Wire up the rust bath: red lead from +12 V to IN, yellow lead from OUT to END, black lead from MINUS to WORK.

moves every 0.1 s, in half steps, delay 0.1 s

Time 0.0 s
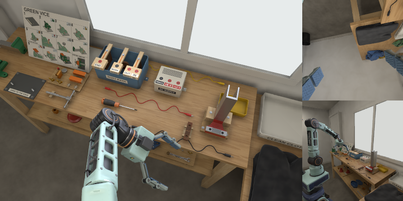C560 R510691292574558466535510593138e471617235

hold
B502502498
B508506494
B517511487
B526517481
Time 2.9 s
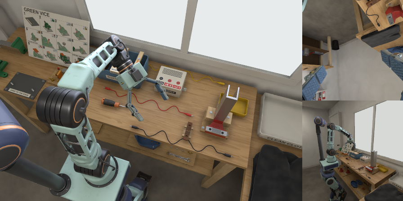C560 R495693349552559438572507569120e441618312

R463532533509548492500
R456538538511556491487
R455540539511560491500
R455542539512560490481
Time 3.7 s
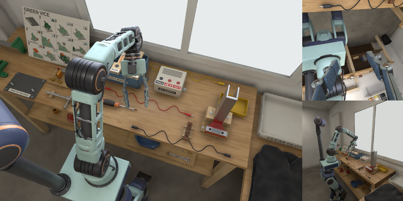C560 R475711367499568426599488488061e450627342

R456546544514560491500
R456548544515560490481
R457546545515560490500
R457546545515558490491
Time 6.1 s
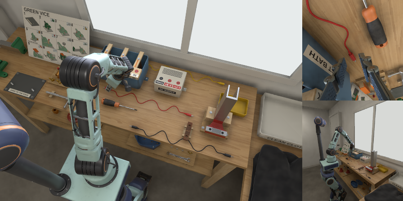C560 R437755417462590522449500414030e444627344

R476534522
R481532515
R491526508
R496512501
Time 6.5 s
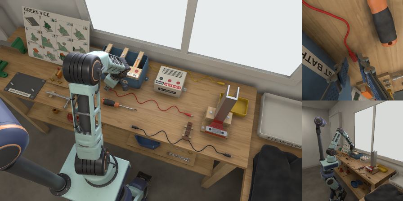C560 R433762421462590522449500414025e444631351

hold
hold
R502500499
hold
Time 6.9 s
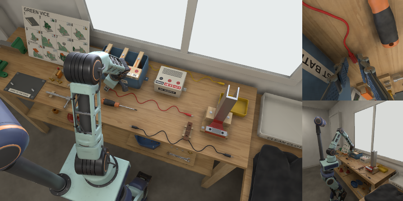C560 R433763421462590522449500414025e444632352

R500504500
R500510500
R500512500
R499512498
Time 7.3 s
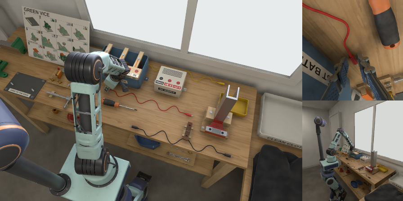C560 R433764421462590522449500414025e444632352

R499512498
R500500500
hold
hold
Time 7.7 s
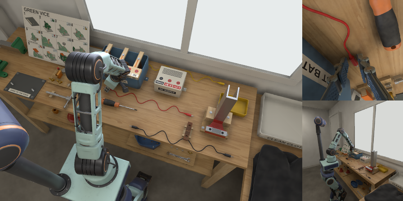C560 R433765421462590522449500414025e445633353

hold
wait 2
R500500497500500500475
hold
hold
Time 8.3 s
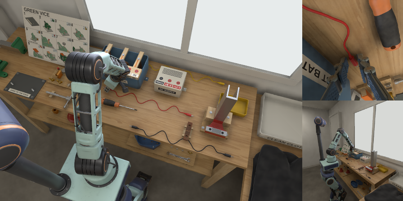C560 R433765421462590522449500414022e445633353

hold
hold
hold
hold
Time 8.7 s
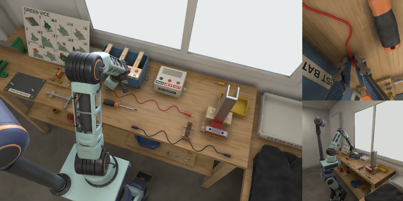C560 R433765421462590522449500414011e445632353

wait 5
R500490500
R500478497
R505456491501496494500
R511436486500492487500
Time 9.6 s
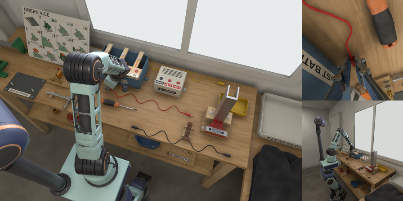C560 R433761420463590522450500414011e444631351

R519418482499488480500
R526410481497484471500
R533410486498480463500
R539418494497480456500
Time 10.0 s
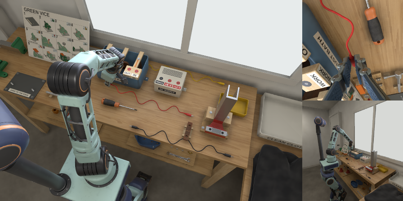C560 R438743416477595519459508409011e439624337

R545428505498480450500
R546440512498480447500
R545452517499480444500
R545458520497482443500
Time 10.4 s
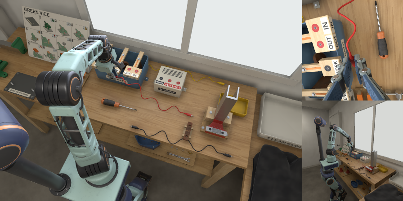C560 R447729417510598517479518404011e435621327

R543468521494484443500
R543474521496482441500
R542478520496482441500
R542480520494482443500
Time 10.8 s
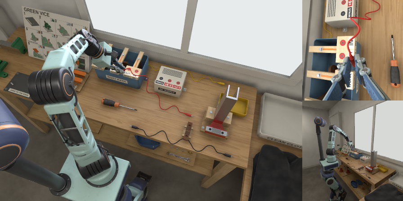C560 R457722421547586518500520402011e429622329

R539486522494484443500
R539490522494484443500
R532490520494486448500
R528492518496488457500
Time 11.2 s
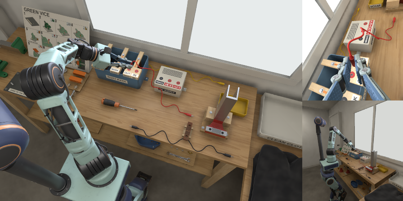C560 R465718426576561521518512402011e420626337

R521496514498490468500
R515500509499494480500
hold
R503500500499500498500
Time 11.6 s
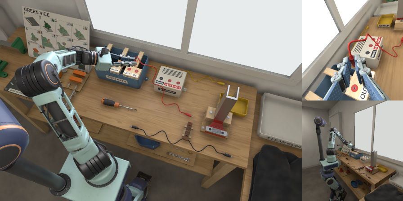C560 R469717428586544525525506403011e413630342

hold
R500500500
R500502500
R499508498
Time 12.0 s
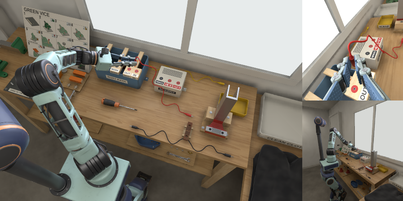C560 R470717428586545525525505403011e413631343

R499516498
R500528497
R500538497
R502532499
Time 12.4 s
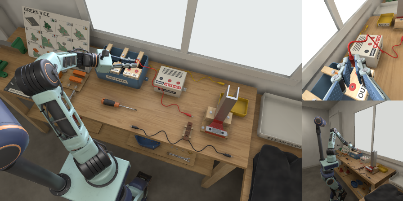C560 R470722428586545525525505403011e411632344

R500522500
hold
hold
hold
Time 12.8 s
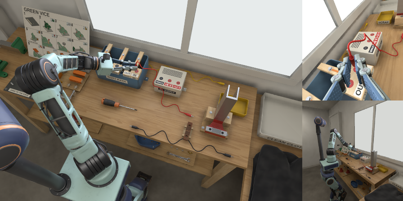C560 R470726428586545525525505403011e410634347

hold
R502504499
R502508499
R503510500
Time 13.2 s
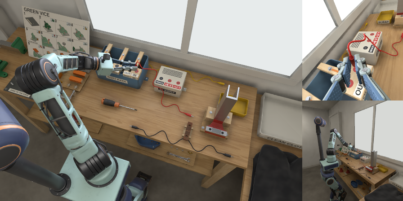C560 R470726428586545525525505403011e410634347

R501510502
R500510500
R499512498
R500514500
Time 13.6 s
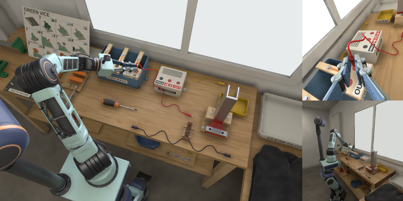C560 R470728428586544525525505403011e409635348

R500514500
R500514500
R500516500
R502520499
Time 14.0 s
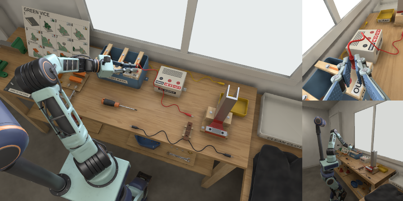C560 R470730428586543525526505403011e408636349

R502522499
R501522502
R501524502
R501530502498500504500
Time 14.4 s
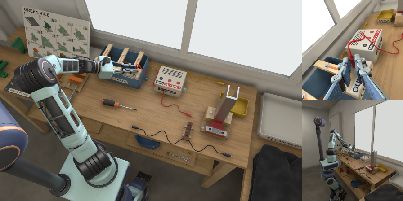C560 R470731428587542525526505403011e407637350

R503502503498500501500
R501502502498500504500
hold
hold
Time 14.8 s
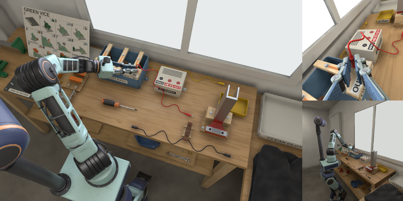C560 R470731428587543525525505403011e407638350

R501502502
hold
R501502502500500503500
R500500500
hold
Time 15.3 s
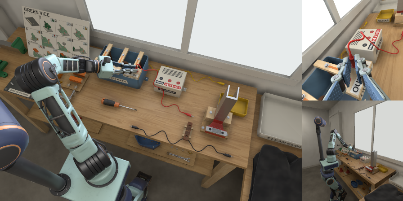C560 R470731428587543525525505403011e407637350

R500498500
R500498500500500503500
hold
hold
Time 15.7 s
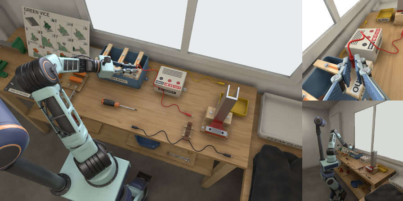C560 R470731428586545525525505403011e408637349

R500500500502500499519
hold
hold
hold
